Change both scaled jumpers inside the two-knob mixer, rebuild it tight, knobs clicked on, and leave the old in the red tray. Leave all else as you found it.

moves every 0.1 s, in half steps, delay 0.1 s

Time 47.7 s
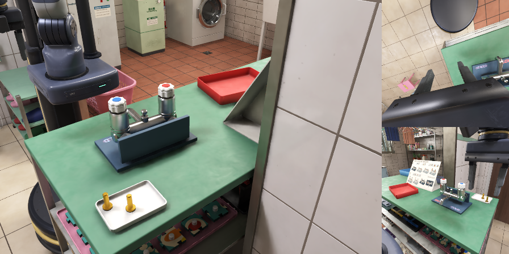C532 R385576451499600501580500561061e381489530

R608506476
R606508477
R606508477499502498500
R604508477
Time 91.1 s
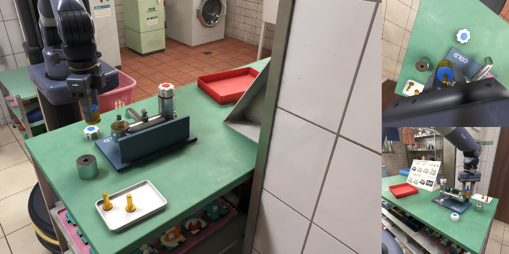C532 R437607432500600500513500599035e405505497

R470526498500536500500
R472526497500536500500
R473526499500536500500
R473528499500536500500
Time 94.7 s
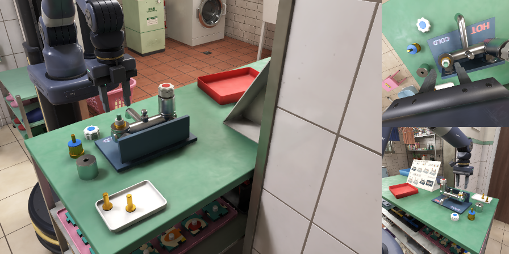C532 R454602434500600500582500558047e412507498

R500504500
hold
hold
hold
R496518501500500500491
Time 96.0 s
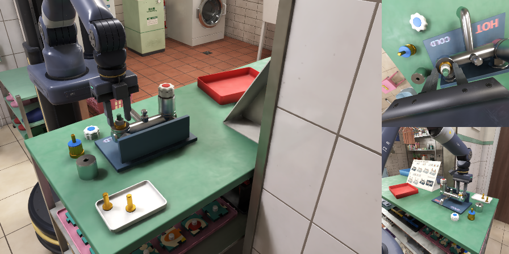C532 R454612434500600500581500558038e414510495

R498498501500500500462
hold
hold
hold
hold
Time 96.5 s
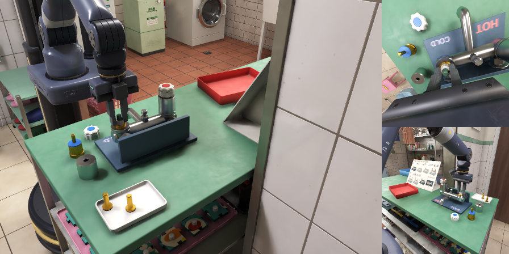C532 R454612434500600500581500558022e414510495

hold
R499488502
R499468502
R500450500
R500440500
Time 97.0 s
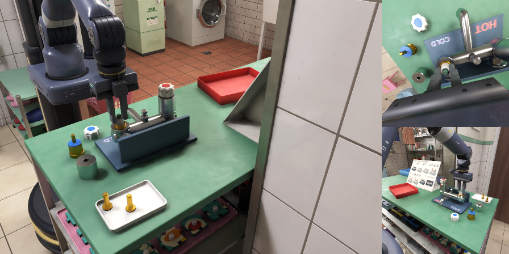C532 R454609434500600500581500558022e413509496

R498448486
R502468462
R505500436
R508526415
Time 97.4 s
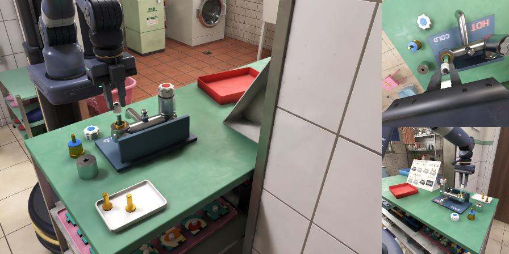C532 R454599430500600500581500558022e412509496

R506548409
R508564415
R505576428
R505590443
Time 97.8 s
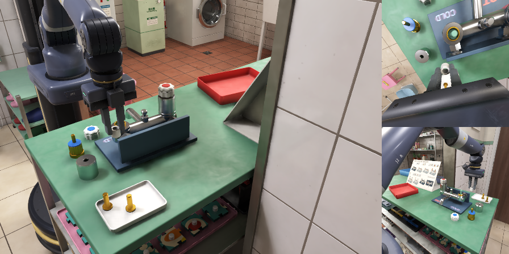C532 R456608412500600501582500558022e417524482

R503592460
R502582477
R500564492
R499542498
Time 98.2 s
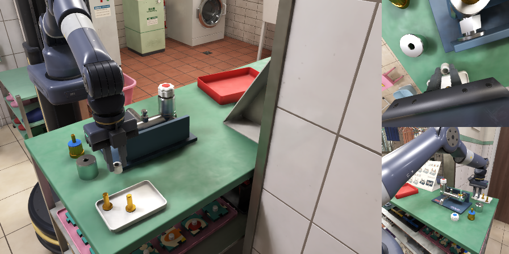C532 R457627402500600501582500558022e420540472

R498524501
R499514502
R499506502
hold
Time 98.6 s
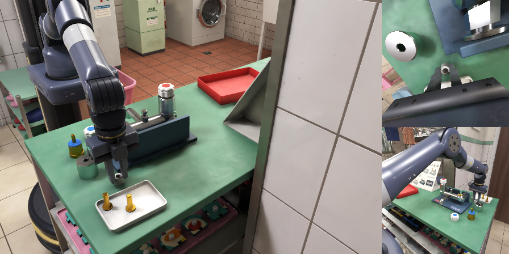C532 R457634402500600500582500558022e420543471

hold
R499502502500498500512
hold
hold
hold
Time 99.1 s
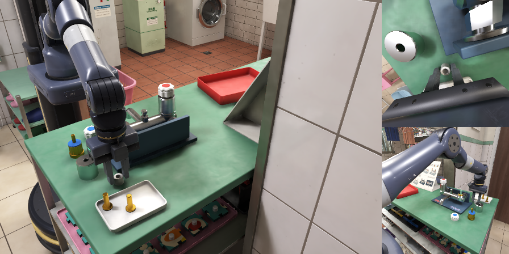C532 R457634402500600500581500559033e420543471

R501488502
R500472500
R497448505
R495424514
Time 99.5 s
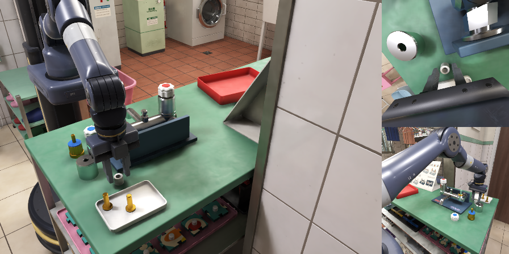C532 R457632402500600500581500559034e420542471

R497408528
R495408543
R493418556
R492426569
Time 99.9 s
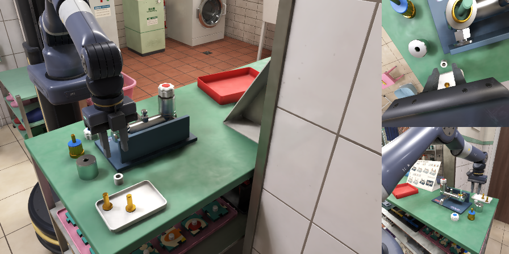C532 R457614407500600500581500559034e418529478

R491436581
R491452588
R489472582
R491494565
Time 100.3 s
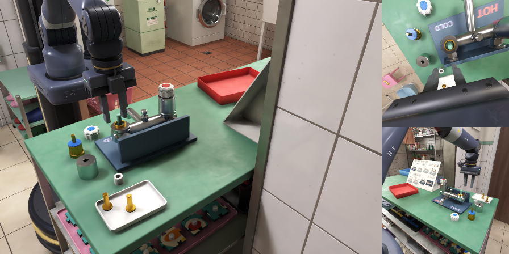C532 R455601424500600499581500559034e413513492

R493508543
R498512523
R498510509
R499508502
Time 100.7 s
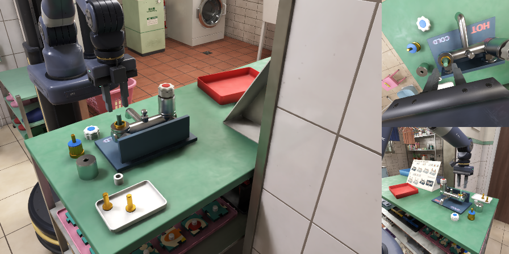C532 R454601434500600500581500559034e412507498

hold
hold
hold
R498516501500502500494
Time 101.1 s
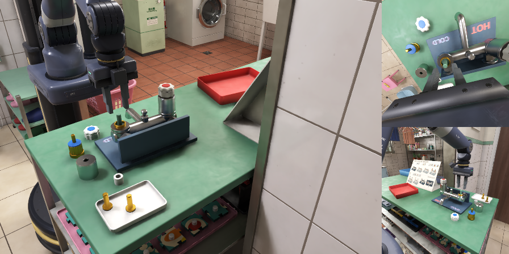C532 R454602434500600500581500559034e412508498

R498532501
R498536501
R498528501
R498518501
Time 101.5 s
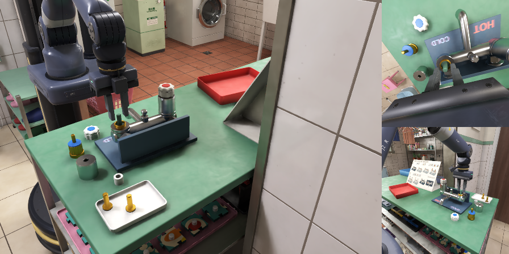C532 R454609434500600500581500558028e413510496

R498508501
R499502502
hold
hold
R498498501
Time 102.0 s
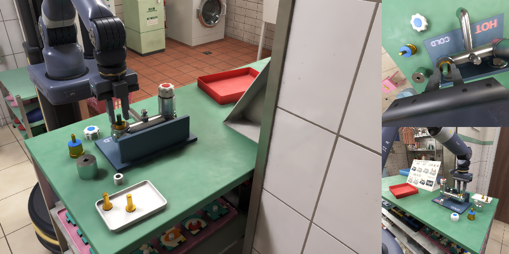C532 R454611434500600500581500558028e414510495

R498498501499500498472
hold
hold
hold
hold
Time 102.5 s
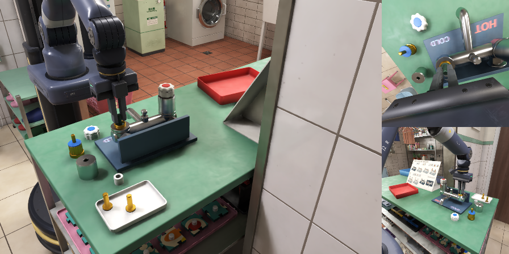C532 R454611434500600500581500558011e413510496

hold
R498496501
R498480501
R499464502
R501464510
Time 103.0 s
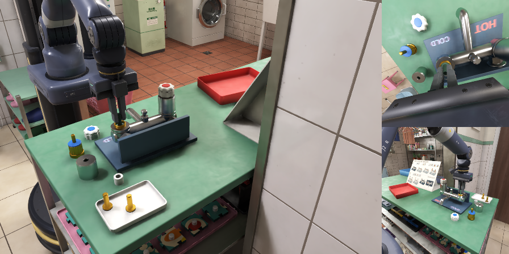C532 R454608434500600500581500558010e412509497

R504472522
R515478548
R528482571
R543490588
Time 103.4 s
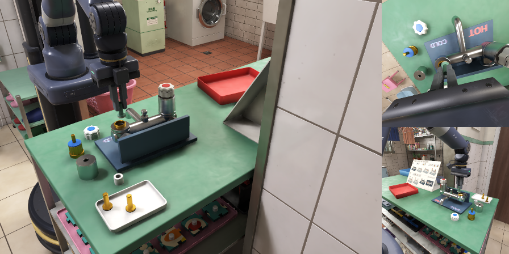C532 R456603439500600500581500558010e412506501

R554496591
R560500589
R563502586
R565504584
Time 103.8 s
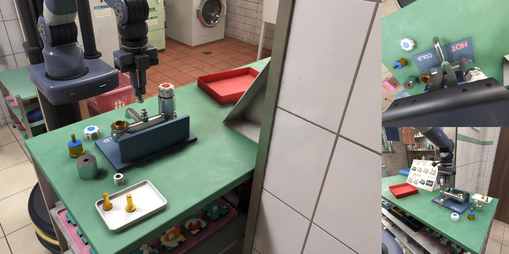C532 R469602460500600499581500558010e416502513

R569504583502500499500
R570506580
R571508578
R573510577
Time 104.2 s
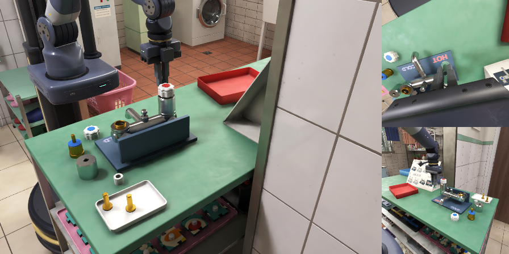C532 R483603476500600500582500558010e421503517

R575510577
R575512575
R574512571
R576512572
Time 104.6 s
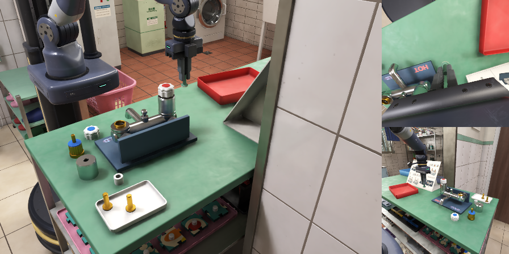C532 R499606493500600500581500558010e431507523

R578514572
R577516570
R575518568
R576520570
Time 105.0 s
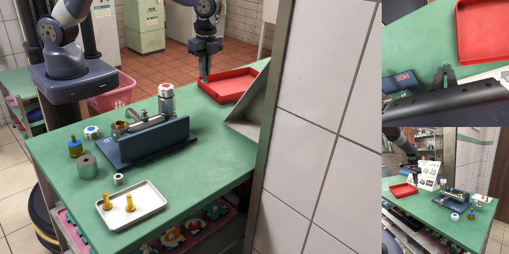C532 R516609508500600500582500558010e442514528

R574522567
R562522558500498500500
R545520543
R526516526
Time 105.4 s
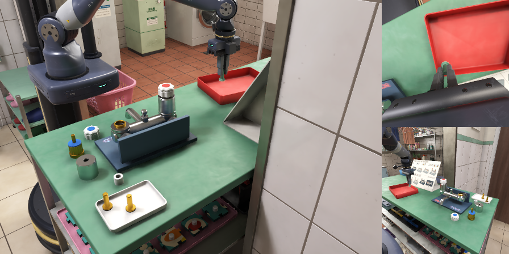C532 R532614522500600500581501558010e454526534

R512512513
R504506505
R499504502
hold
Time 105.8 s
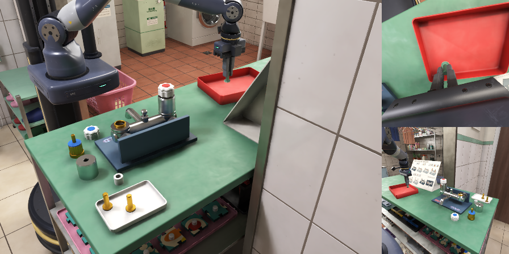C532 R537617526500600500581500559010e457530536

hold
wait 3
R498496499
hold
hold
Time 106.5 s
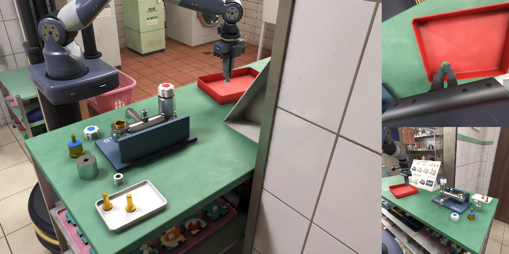C532 R536617526500600500581500559010e457530536

hold
R498516501
R498534501
R498546501
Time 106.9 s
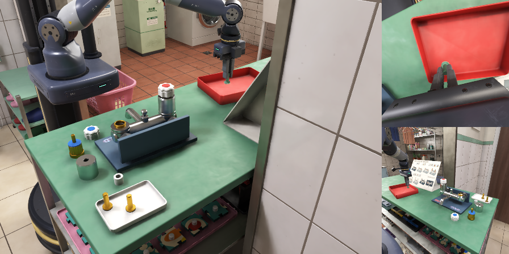C532 R536620526500600500581500559010e457531536

R498544501
R498538499
R498524499
R498512501
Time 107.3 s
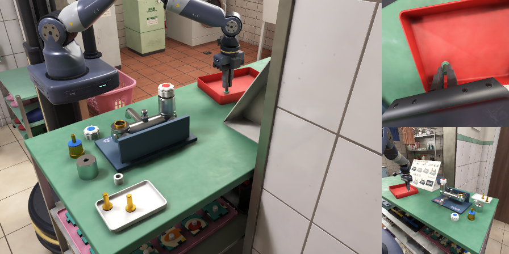C532 R537629526500600500581500559010e460535535

R498506501
R498502501
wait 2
R498502501500502500518
hold
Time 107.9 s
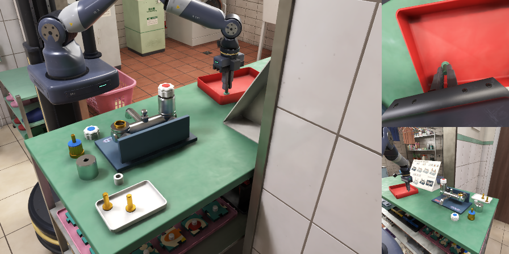C532 R537630526500600500581500558010e460536535

hold
hold
hold
hold
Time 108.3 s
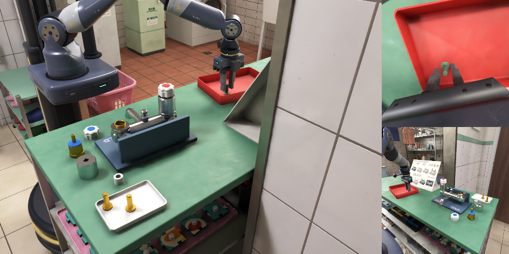C532 R537631526500600500582500558028e460536535

R496486499
R496468499
R495456495
R492454488
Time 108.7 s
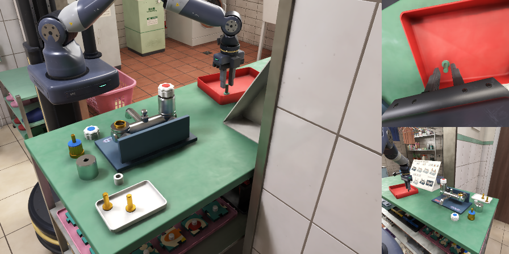C532 R536625526500600500582500558028e459533535

R483456467499498498500
R469462440
R461466418498500499500
R458472408495502497500
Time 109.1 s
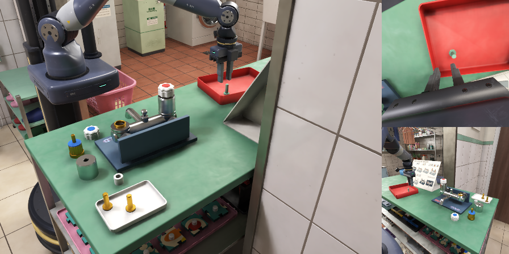C532 R532618516501600499581500559028e455528532

R454476403
R452482403497500497500
R454486403495500497500
R454486403
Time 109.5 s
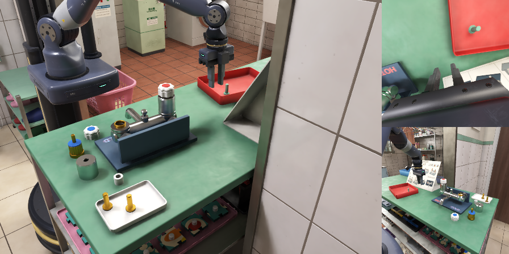C532 R523614496503600497581499558028e448522523

R454486401495500497500
R452488403
R453490405495500497500
R452492401495500497500
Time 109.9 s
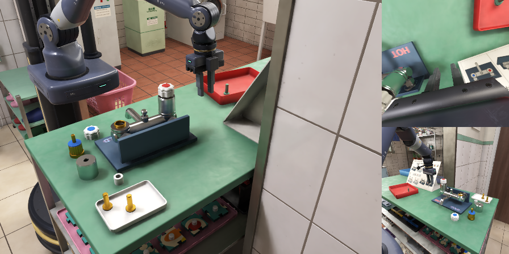C532 R513611474505600494581500558028e442519515

R452492403495500497500
R450492404495500497500
R450494404495500497500
R450496404495500497500
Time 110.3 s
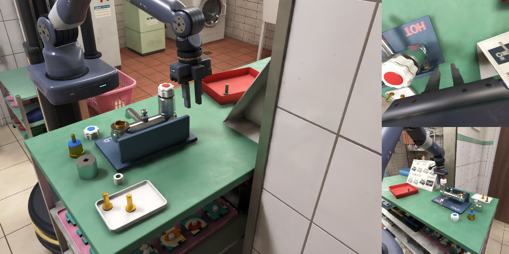C532 R503610453507599491581500558028e436519506

R449498404495500497500
R449496404495500497500
R449498406495500497500
R447500407495500497500
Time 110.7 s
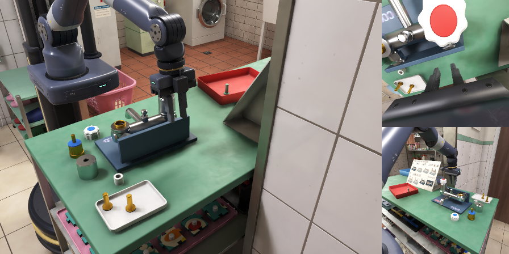C532 R491610429509599488581500558028e430522494

R445500407495500497500
R444502410495500497500
R442504410495500497500
R441506408495500497500
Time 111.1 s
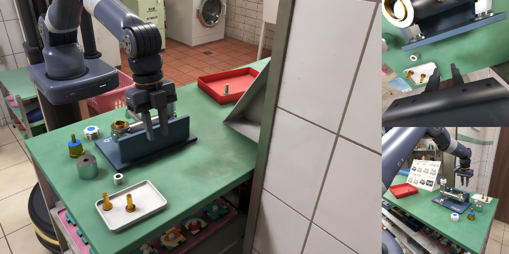C532 R480610412511598485581500559028e426526486

R440508411495500497500
R437512414495502497500
R436516418495502497500
R434522421497500497500
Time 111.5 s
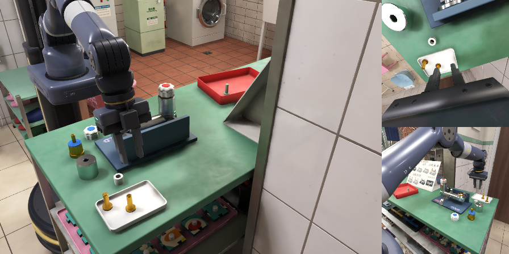C532 R467613392513598482581500558028e421534476

R441526436497500497500
R452526453
R470522473498500499500
R484518488
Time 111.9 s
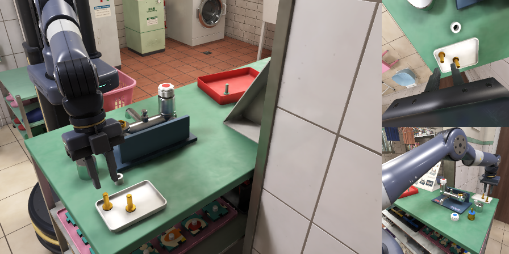C532 R456619379514597481581499558028e415544468

R493510496
R496504499498500501500
R498502501
R499500502
